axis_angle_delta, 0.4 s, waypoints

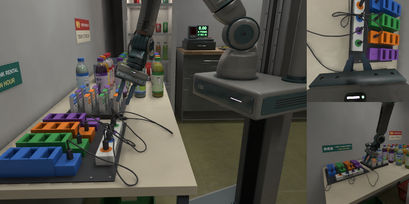R 487 -98 111, 43 20 -88, 89 -22 39, 25. Base. Camera 707 685 357, -38 -87 -30, -92 40 0

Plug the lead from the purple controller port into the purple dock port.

position: -1.4 -2.4 -0.2; rotation: -0.50 0.04 0.87 26.0
base: 0.0 0.0 0.0
